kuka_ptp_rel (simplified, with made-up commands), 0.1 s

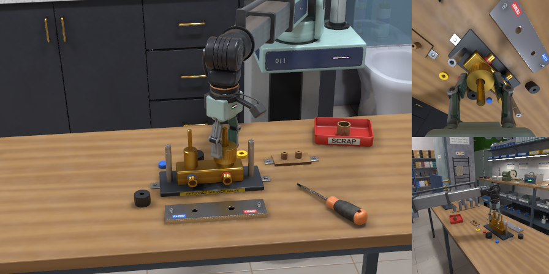R joints 23 97 197 197 0 -97 110, 831 -326 94, 0 0 -100, 74 -67 0, 53. Torso joints 503. Base. Camera 2130 -461 798, -89 6 -46, 8 100 -2

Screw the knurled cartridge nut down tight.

PTP_REL {A1 0.00, A2 0.00, A3 0.0, A4 0.0, A5 -0.01, A6 -0.01, A7 6.83}
GRIP(43.0)
